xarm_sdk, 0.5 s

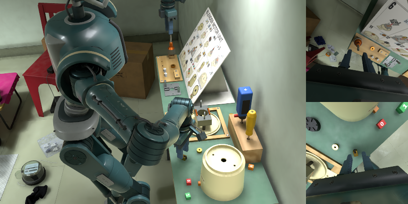R 329 -243 844, 0 0 -100, -61 -79 0, 30. L 370 460 967, -1 1 -100, 25 -97 -1, 33. Base. Camera 217 -1039 1734, 2 78 -63, 99 -8 -7
right.set_servo_cartesian([328.8, -242.9, 843.6, 179.9, -0.3, -37.6])
right.set_gripper_position(229)
left.set_servo_cartesian([370.4, 460.0, 967.2, -179.5, 0.2, 14.2])
left.set_gripper_position(251)
base.move(0.0, 0.0, 0.0)

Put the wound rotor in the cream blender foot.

right.set_servo_cartesian([328.8, -242.9, 843.9, 179.9, -0.3, -37.6])
left.set_servo_cartesian([375.8, 458.0, 911.2, -179.4, -0.1, 13.7])
base.move(0.0, -0.1, 0.0)
